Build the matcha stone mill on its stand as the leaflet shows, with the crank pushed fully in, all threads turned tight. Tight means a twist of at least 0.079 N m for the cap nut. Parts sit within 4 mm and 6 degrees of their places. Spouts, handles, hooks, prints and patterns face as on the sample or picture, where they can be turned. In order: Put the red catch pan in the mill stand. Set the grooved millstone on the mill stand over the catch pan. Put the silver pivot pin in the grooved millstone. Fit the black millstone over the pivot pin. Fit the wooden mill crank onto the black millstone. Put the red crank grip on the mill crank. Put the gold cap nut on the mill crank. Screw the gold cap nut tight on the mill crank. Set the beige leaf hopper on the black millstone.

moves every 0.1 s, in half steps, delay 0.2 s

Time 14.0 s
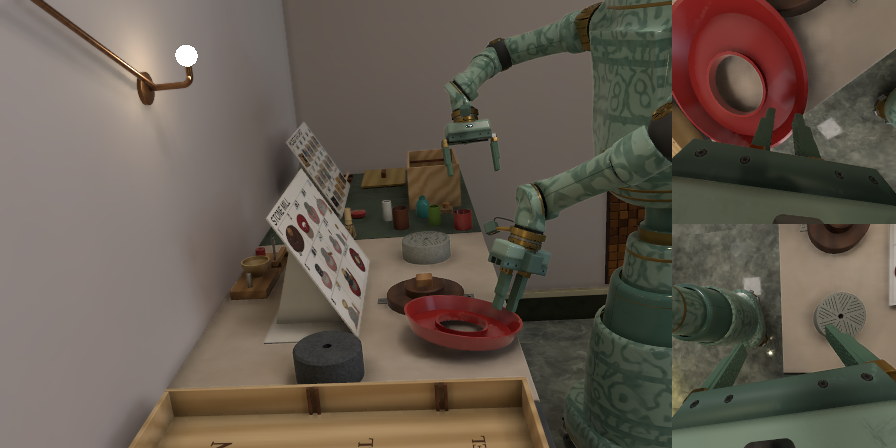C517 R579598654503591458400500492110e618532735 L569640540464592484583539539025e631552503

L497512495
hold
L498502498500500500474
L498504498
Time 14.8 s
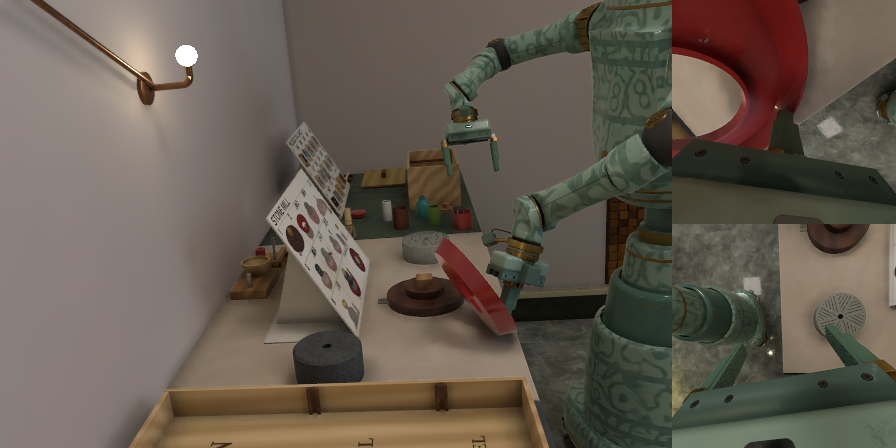C517 R579598654503591458400500492110e618532735 L568645539465592484584539539000e630555505

L500462500
L500442500
L500432500
L500434498
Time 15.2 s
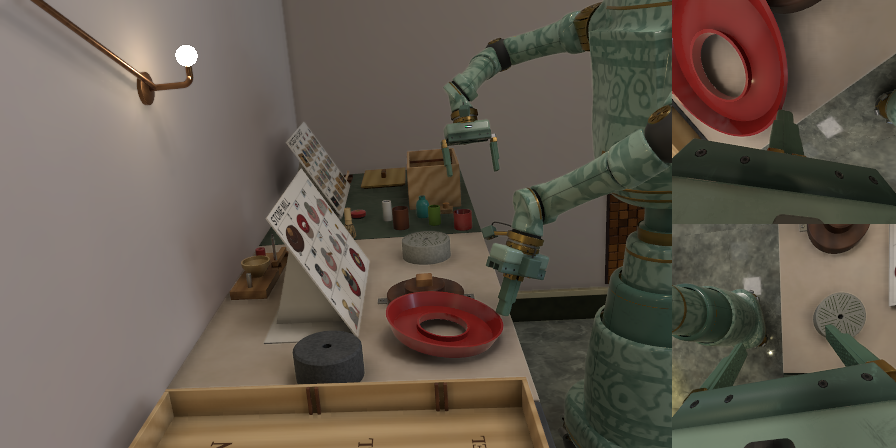C517 R579598654503591458400500492110e618532735 L568640539465592484584539539000e630553504

L502452500
L500478500
hold
hold
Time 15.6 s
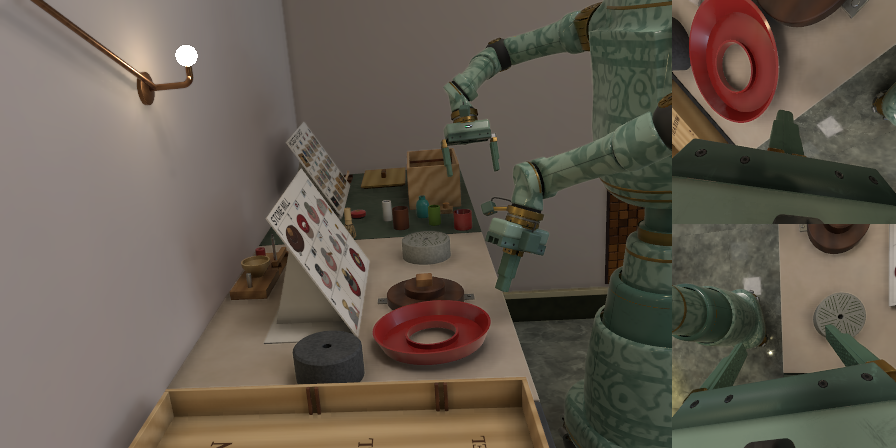C517 R579598654503591458400500492110e618532735 L568628539465592484584539539000e631547499

L500498500
hold
L494504499500502500526
L480514497500506500500
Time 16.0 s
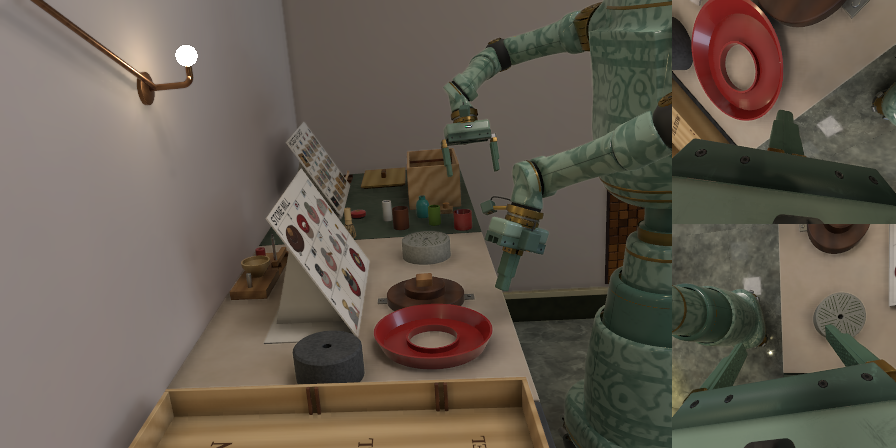C517 R579598654503591458400500492110e618532735 L568628539465592484584539539000e631547499

L469526493500510500500
L461536492500512500500
L465536493500510500500
L476530497500506500500
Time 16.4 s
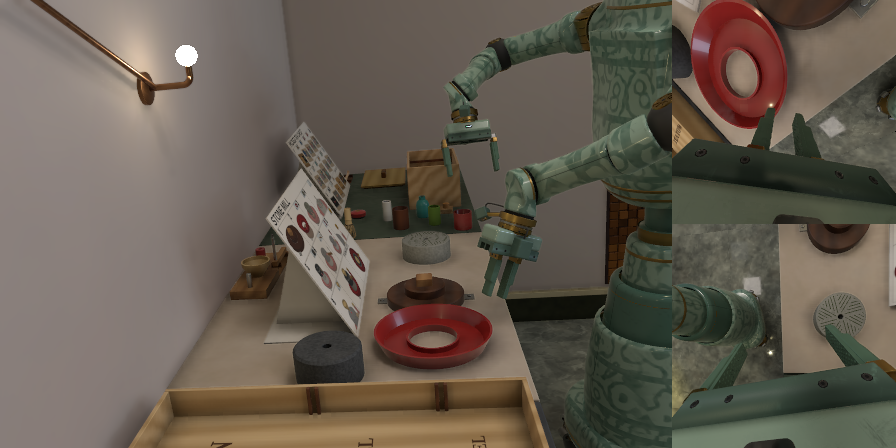C517 R579598654503591458400500492110e618532735 L563632538464592486586538534026e630548501

L488520496
hold
hold
hold
